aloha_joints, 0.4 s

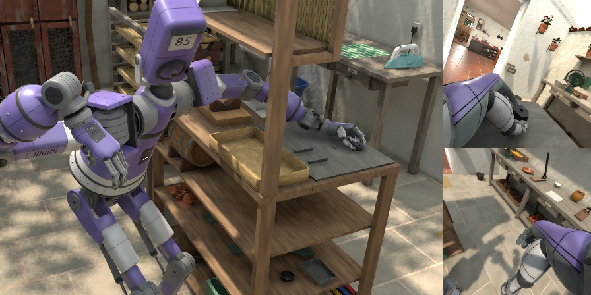R joints 126 116 -47 128 -58 98 -157, 239 -367 258, -18 18 -97, 98 5 -17, 80, tips 15 -1 124, 21 95 125, 4 94 125, -12 95 122. L joints 53 82 -53 57 -132 -26 -70, 537 652 25, 80 -41 -43, -53 -82 -21, 18, tips 15 -24 124, 15 -70 126, 6 -43 74, -10 -40 66. Torso joints 363. Base. Camera 1037 -1126 864, -48 76 -44, 83 55 5
[0.930, 1.439, -0.929, 1.003, -2.308, -0.452, -1.221, 0.19, 0.015, -0.024, 0.124, 0.015, -0.070, 0.126, 0.006, -0.043, 0.074, -0.010, -0.040, 0.066, 2.198, 2.026, -0.815, 2.231, -1.013, 1.718, -2.732, 0.84, 0.015, -0.001, 0.124, 0.021, 0.095, 0.125, 0.004, 0.094, 0.125, -0.012, 0.095, 0.122, 0.363, 0.000, 0.000, 0.000]

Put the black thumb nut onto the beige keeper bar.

[0.932, 1.444, -0.928, 1.008, -2.311, -0.447, -1.218, 0.01, 0.017, -0.049, 0.117, 0.019, -0.046, 0.118, 0.006, -0.043, 0.070, -0.010, -0.040, 0.062, 2.198, 2.026, -0.815, 2.231, -1.013, 1.718, -2.732, 0.84, 0.015, -0.001, 0.125, 0.021, 0.095, 0.126, 0.004, 0.094, 0.125, -0.012, 0.095, 0.122, 0.363, 0.000, 0.000, 0.000]
